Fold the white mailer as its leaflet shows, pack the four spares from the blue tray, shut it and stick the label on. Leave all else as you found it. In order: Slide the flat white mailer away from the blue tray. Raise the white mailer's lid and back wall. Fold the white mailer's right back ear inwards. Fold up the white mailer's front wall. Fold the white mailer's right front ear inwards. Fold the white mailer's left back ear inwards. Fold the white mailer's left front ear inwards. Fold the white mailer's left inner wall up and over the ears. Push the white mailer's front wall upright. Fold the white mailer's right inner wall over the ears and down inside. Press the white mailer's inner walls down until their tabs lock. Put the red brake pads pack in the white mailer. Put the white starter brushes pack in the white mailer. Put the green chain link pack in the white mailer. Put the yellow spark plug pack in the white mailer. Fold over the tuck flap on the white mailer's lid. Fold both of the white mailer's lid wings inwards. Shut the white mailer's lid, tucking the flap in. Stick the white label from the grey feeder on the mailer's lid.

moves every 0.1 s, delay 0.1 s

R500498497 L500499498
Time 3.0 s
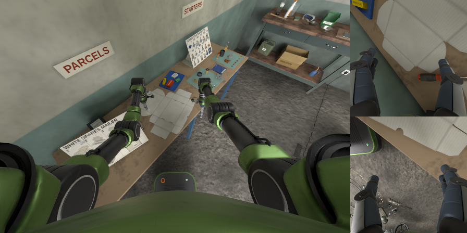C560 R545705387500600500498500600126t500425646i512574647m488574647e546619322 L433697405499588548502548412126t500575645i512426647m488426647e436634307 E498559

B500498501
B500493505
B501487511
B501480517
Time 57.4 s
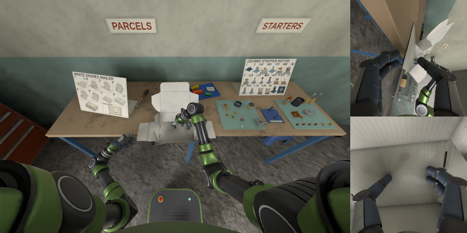C553 R505683364501599511600499503072t500455645i512544647m488544646e540654279 L419684343570525567518403517036t500527646i512474647m488474647e437661246 E500553

Rm500494502 L530502506
L533499507
L533499508
L531497507
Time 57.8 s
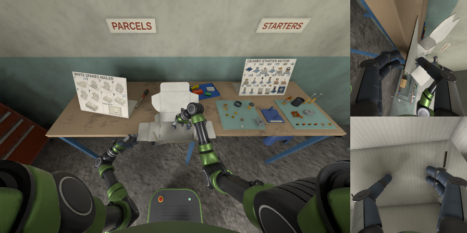C553 R505683364501599511600498503072t500455645i512544647m488544646e540654279 L427686344570526567519403517036t500527646i512474647m488474647e440661243 E500553

L521490505500502500500
L509481503500504500500
L502469502500508500500
Rm500494501 L502461503500511500500
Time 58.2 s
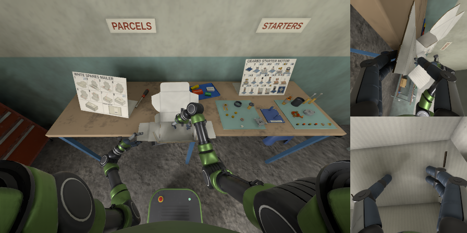C553 R505683364501599511600498503072t500455645i512544647m488544647e540654279 L435683346571526566519403517036t500527646i512474647m488474647e441661240 E500553

L507454505500513500500m500500499
L514451507500515500500m500501499
L522450511500516500500
L531451513500516500500m500504499
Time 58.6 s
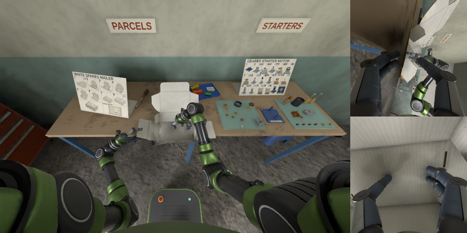C553 R505683364501599511600498503072t500455645i512544647m488544646e540654279 L437669347579526556521403515038t500527646i512474647m488471647e439661244 E500553

L539455516500517500500
L546461517500517500500m500504499
L551469518500516499500m500504499
L548478516500514499500m500504499
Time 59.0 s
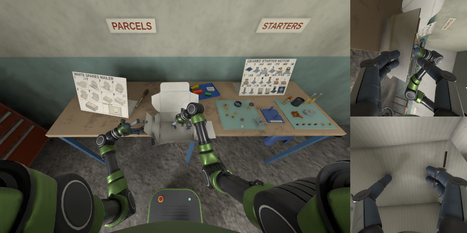C553 R505683364501599511600498503072t500455645i512544647m488544646e540654279 L448654351588526540524404511037t500527646i512474647m488472647e435661251 E500553

L523490511500506499500m500504499
L492502505501497500500
L469512500500491500500m500502500
R501510498 L460520498500488500500
